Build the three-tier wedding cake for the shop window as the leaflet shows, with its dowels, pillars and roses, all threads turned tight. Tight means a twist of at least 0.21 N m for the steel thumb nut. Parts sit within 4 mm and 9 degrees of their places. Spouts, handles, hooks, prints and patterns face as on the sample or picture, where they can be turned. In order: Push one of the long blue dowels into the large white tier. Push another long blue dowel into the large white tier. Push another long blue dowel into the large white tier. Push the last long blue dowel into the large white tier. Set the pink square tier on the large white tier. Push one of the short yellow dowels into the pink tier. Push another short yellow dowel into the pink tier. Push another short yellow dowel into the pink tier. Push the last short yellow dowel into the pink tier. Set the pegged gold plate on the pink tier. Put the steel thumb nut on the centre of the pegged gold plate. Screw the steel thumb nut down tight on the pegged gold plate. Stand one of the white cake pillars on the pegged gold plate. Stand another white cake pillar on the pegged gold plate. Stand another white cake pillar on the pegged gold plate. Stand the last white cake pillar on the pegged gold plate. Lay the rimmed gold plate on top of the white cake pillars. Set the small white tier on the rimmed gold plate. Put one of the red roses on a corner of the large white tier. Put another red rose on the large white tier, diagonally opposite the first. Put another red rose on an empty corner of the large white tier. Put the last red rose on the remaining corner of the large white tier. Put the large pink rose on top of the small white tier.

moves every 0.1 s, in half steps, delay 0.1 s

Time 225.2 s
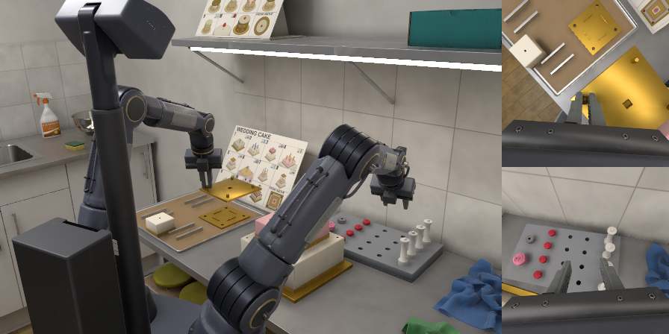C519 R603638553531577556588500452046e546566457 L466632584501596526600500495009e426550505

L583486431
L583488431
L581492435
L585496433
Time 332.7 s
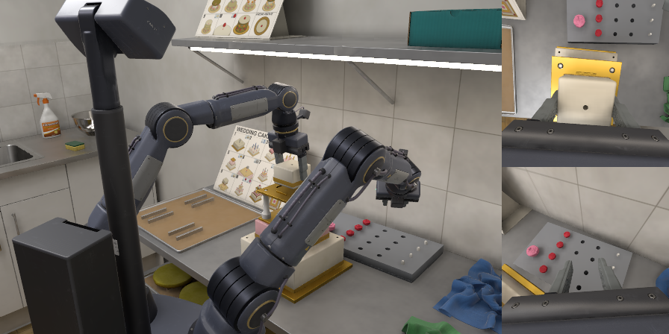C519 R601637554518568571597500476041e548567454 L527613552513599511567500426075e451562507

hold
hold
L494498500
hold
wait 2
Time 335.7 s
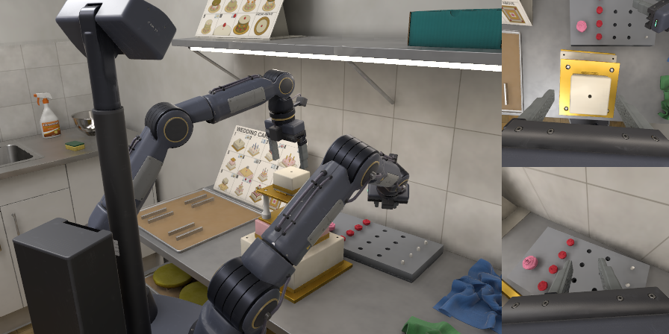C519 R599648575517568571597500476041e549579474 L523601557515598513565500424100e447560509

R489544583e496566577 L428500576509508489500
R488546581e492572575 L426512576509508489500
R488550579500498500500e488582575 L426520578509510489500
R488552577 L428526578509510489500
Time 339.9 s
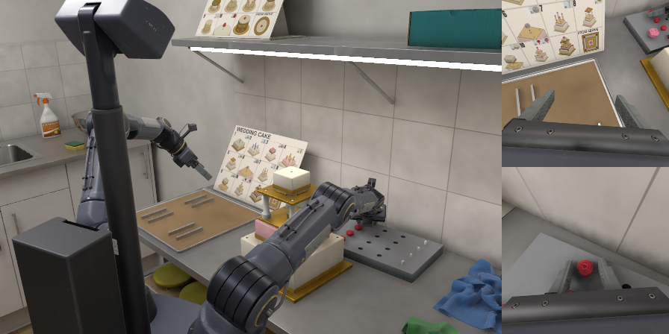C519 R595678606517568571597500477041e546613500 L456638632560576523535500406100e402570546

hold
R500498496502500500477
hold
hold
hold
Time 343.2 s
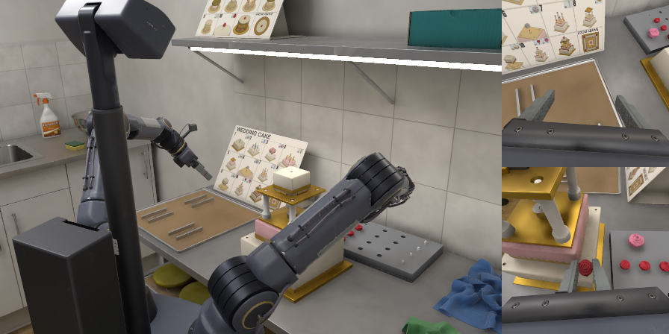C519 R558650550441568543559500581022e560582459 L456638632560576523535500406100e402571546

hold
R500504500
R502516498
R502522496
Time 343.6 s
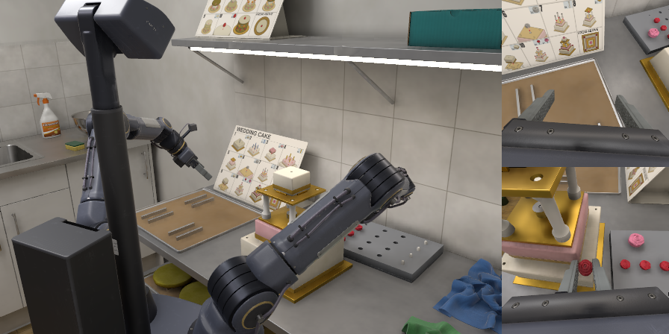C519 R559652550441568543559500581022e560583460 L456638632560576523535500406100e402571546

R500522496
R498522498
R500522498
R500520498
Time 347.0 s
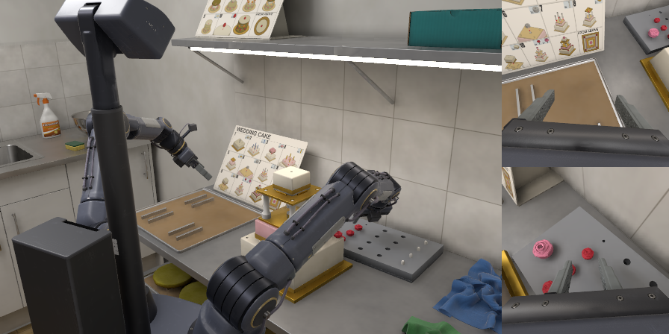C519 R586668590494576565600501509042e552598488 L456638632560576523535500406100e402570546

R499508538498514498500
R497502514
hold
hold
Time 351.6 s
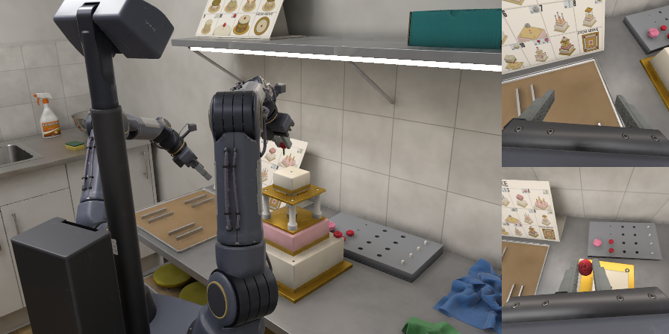C519 R518596564539577551579500439022e488547455 L456638632560576523535500406100e402571546

R418554458500518500500
R427568464500518500500
R437576467500518500500
R443586470500518502500
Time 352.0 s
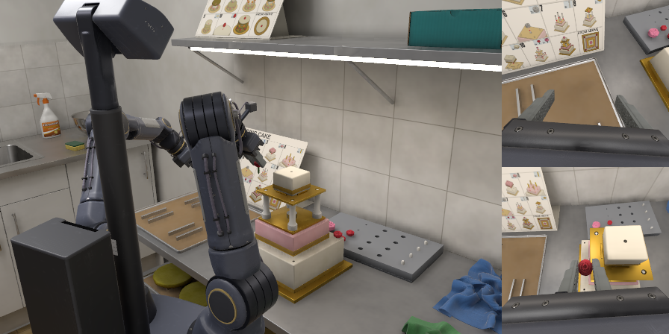C519 R499611555547576544569500427022e475548452 L456638632560576523535500406100e402571546

R452592474500518502500
R464596481500516500500
R475600488500514500500
R492602497500514502500
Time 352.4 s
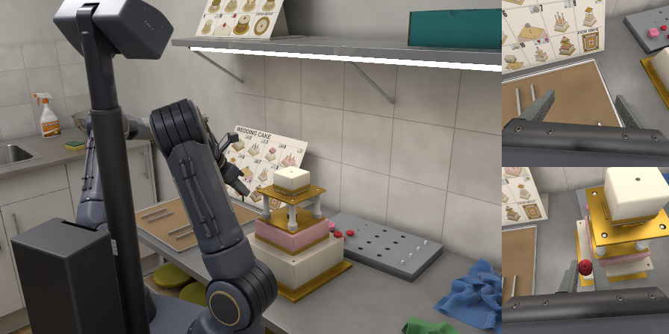C519 R491630551552576539560500420022e461554458 L456638632560576523535500406100e402571546

R508600501500514502500
R519576507500510502500
R521546508
R514520505500502500500
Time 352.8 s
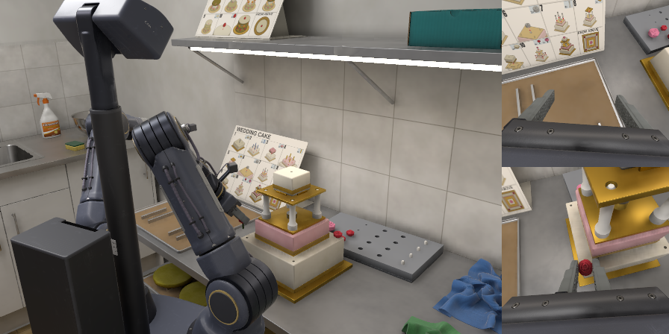C519 R493649553555576534553500415022e455561468 L456638633560576523535500406100e403571546

hold
hold
hold
hold
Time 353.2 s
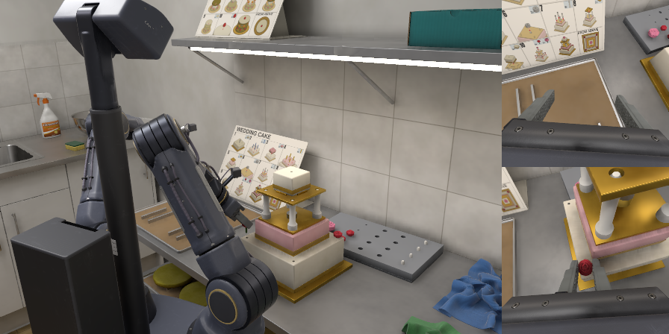C519 R494650553555576534552500415022e454561469 L456638632560576523535500406100e402571546

hold
R502498498
R504498498
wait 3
R500510496
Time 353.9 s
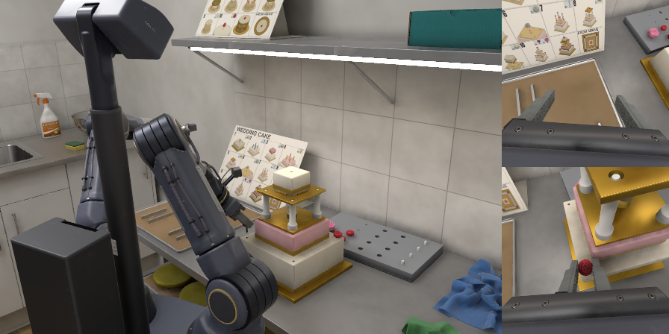C519 R494650553555576534552500415022e454561469 L456638632560576523535500406100e402571546

R498522496
R498524498
R500522498
R502522496
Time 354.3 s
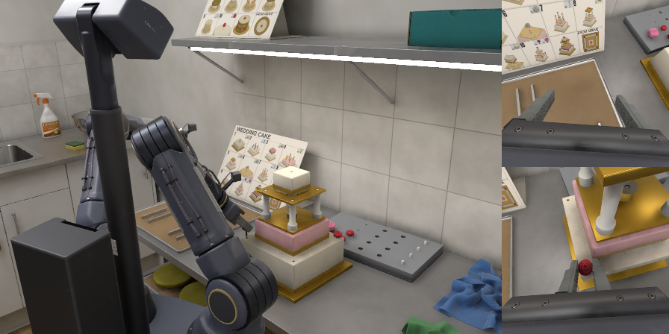C519 R494655553555576534552500415022e452564471 L456638632560576523535500406100e402571546

R500522496
R500520496
R500520496
hold
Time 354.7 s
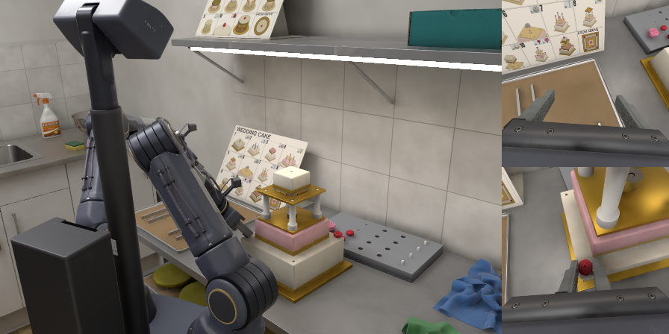C519 R494659553555576534552500415022e450566473 L456638632560576523535500406100e402571546

hold
hold
R500502496500500502520
hold
hold
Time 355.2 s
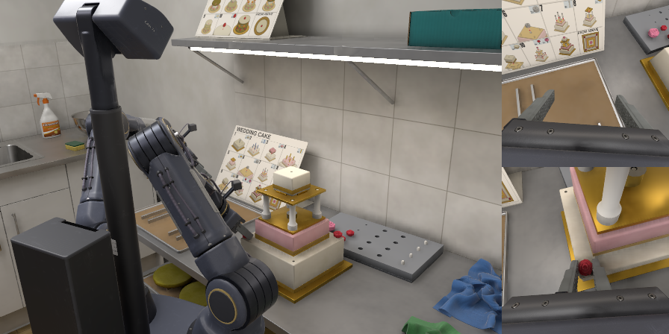C519 R494660553555576534552500415022e450566473 L456638632560576523535500406100e402571546

hold
hold
hold
R502498496
R502482496
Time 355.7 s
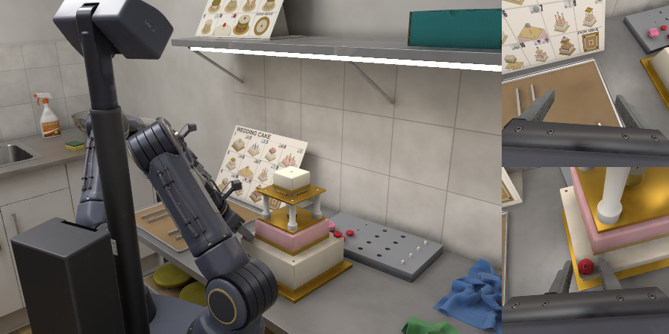C519 R494660553555576534552500415042e450566473 L456638632560576523535500406100e402571546

R500466496
R496458494500498500500
R491454489500496500500
R492432479500492500500
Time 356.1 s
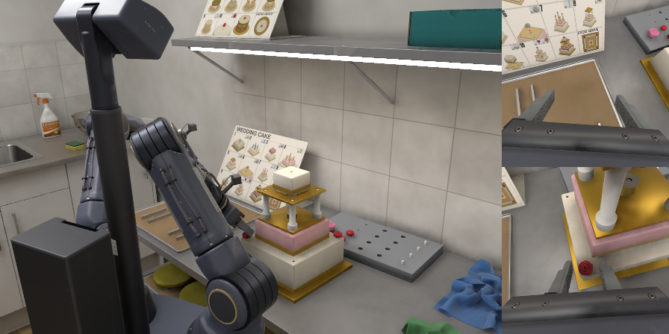C519 R493653553554577534553500415042e454561468 L456638632560576523535500406100e402571546

R496412472500486500500
R504398472498484502500
R514398473498484502500
R522398478498484502500
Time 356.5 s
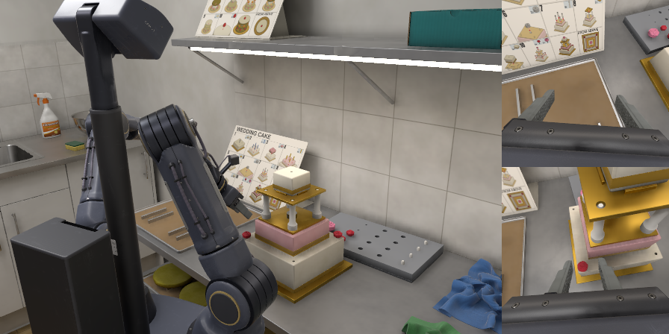C519 R493634548550577539562500421042e466551453 L456638632560576523535500406100e402571546

R528398480498482502500
R539400485498480502500
R547404490498480502500
R558410495498480500500
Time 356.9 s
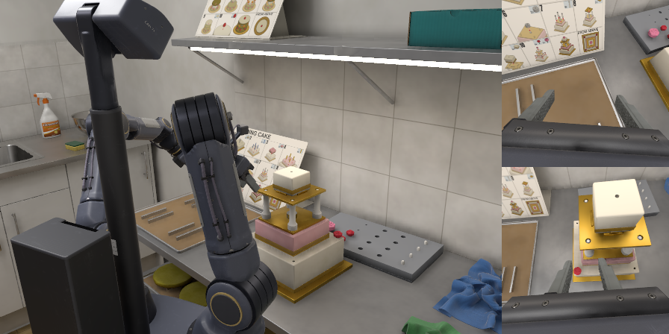C519 R500612544542579545572501431042e485545441 L456638632560576523535500406100e402571546

R566420501498480500500
R579436510498478500500
R588456519498478502500
R593480531498478502500
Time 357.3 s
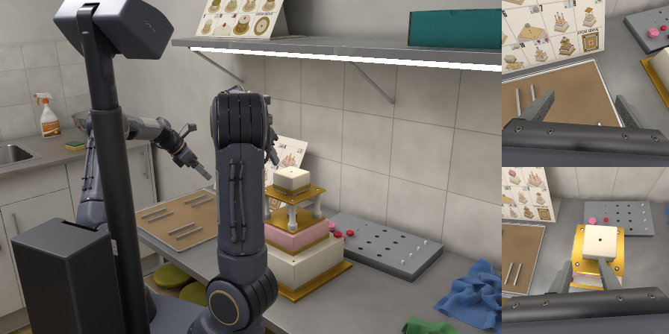C519 R517596547532581550584500445042e499545439 L456638632560576523535500406100e402571546

R597498536498478500500
R590520541498478500500
R586536543496476500500
R580550544496476500500
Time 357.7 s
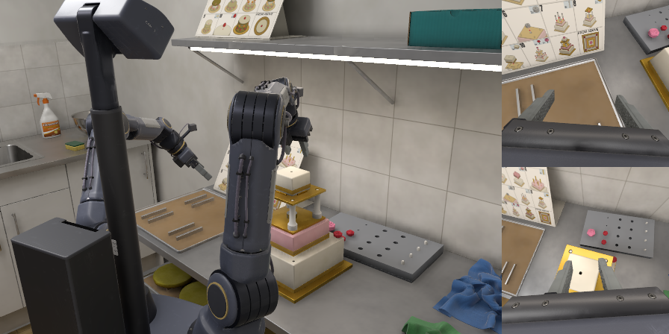C519 R537599556523582552592500460042e504546449 L456638632560576523535500406100e402571546

R576558544498478500500
R569564541498478500500
R563570539498478500500
R561576541498478500500
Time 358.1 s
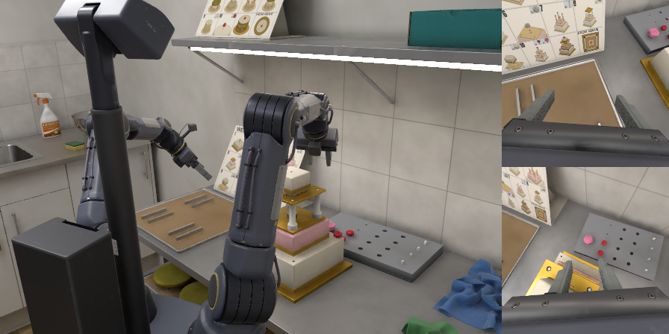C519 R551611564514583553597500474042e513552464 L456638632560576523535500406100e402571546

R555578540498478500500
R551580538498478500500
R549584536498480500500
R547588536498480500500e549564564
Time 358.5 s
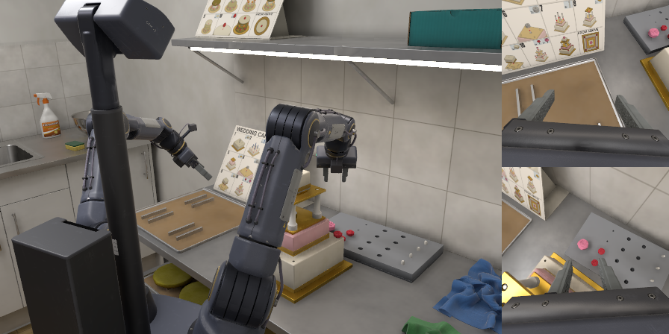C519 R563629574505585553600500490042e525562477 L456638632560576523535500406100e402571546

R543588535498480500500
R537590531498482500500
R534592527498484500500
R530596526498484498500
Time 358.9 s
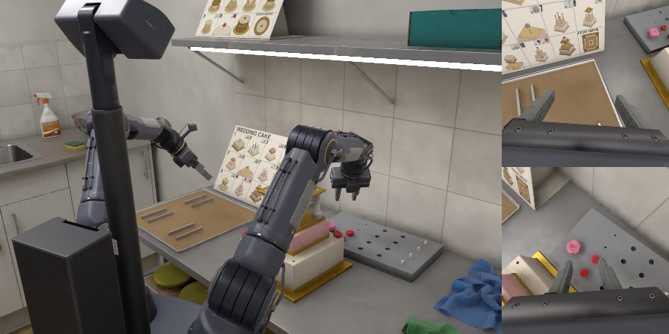C519 R573649582497586551600500505042e535578489 L456638632560576523535500406100e402571546

R524594520498484498500
R515578511500488500500
R506550504500494500500
R502524500
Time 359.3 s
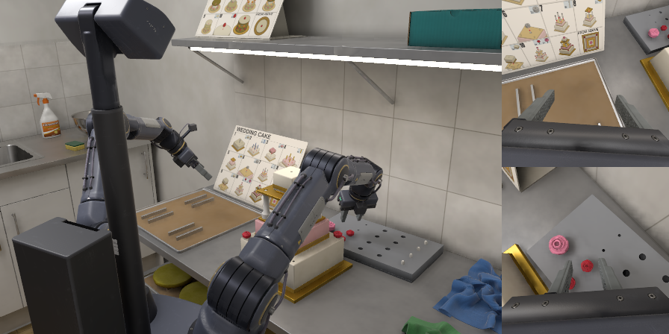C519 R577667586492587550599500515042e541591494 L456638632560576523535500406100e402570546

hold
hold
hold
R500498498502498500500
R500500498
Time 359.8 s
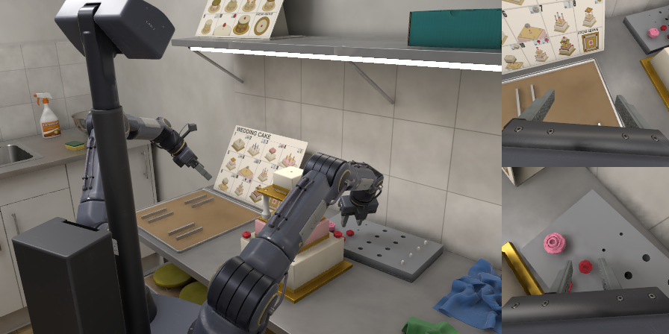C519 R577669586492587549599500515042e542592495 L456638632560576523535500406100e402571546

R498508498500500500500
R496518498
R498530498
R500534496
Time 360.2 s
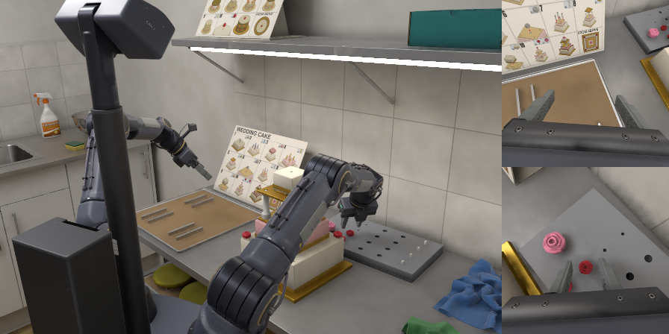C519 R577673586492587549599500516042e542594495 L456638632560576523535500406100e402571546

R500528496
R500518498
R498508498
hold
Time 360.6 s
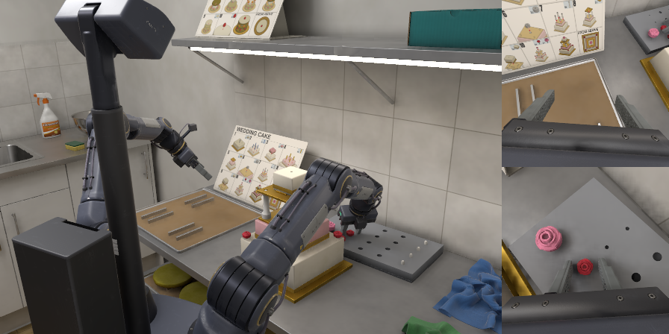C519 R577678586492587549599500516042e543596496 L456638632560576523535500406100e402571546

hold
R500498498
R500498498500500500477
hold
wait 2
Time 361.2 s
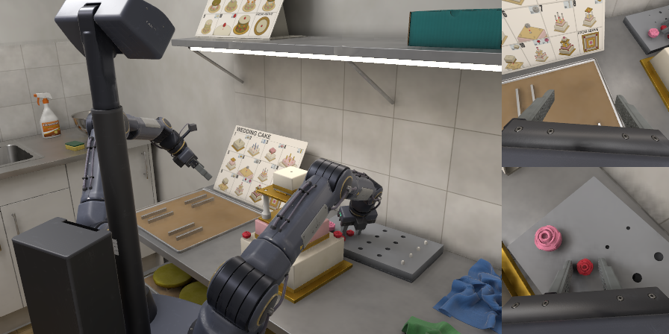C519 R577678586492587549599500516042e543596496 L456638632560576523535500406100e402571546

hold
hold
R500496498
R500482498
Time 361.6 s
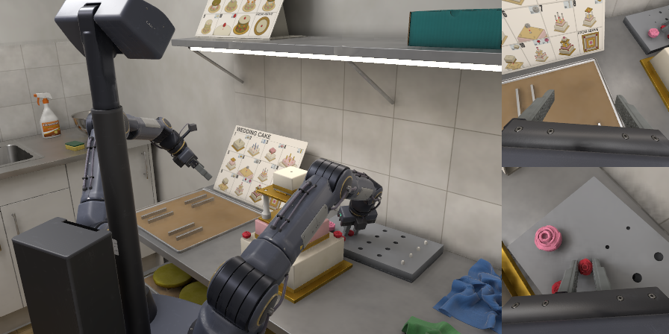C519 R577678586492587549599500516022e543596496 L456638632560576523535500406100e402571546

R500464496500500500496
R499448492
R499438486500498500500
R498424472500494500500
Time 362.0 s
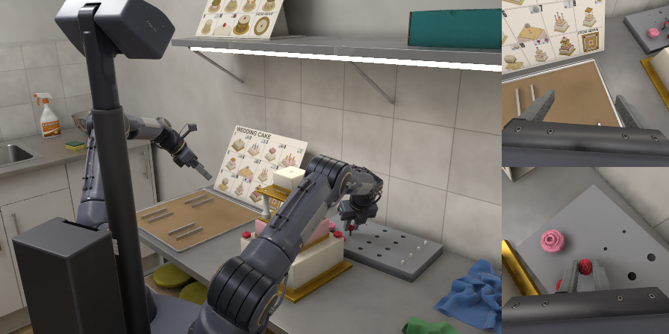C519 R577670585492587549599500516022e542590493 L456638632560576523535500406100e402571546

R495414458500492500500
R488410445500490500500
R479416435500488500500e484432447
R472424426500488500500
